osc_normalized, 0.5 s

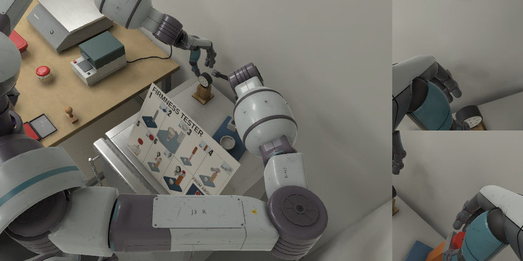R 745 -131 212, 0 0 -100, 97 24 0, 44, tips 26 25 154, 30 89 155, 6 90 154. L 761 103 172, 3 -28 -96, -100 -9 -1, 48, tips 21 -24 153, 30 -93 155, 6 -92 155. Base. Camera 67 -531 1150, 40 37 -84, 74 -66 7

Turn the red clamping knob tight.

[0.000, 0.000, 0.000, 0.005, 0.000, 0.167, 0.49, -0.002, 0.046, -0.001, 0.000, -0.057, -0.001, 0.000, -0.047, 0.004, 0.000, 0.000, 0.000, 0.000, 0.000, 0.000, 0.18, 0.000, 0.000, 0.000, 0.000, 0.000, 0.000, 0.000, 0.000, 0.000, 0.000, 0.000, 0.000]
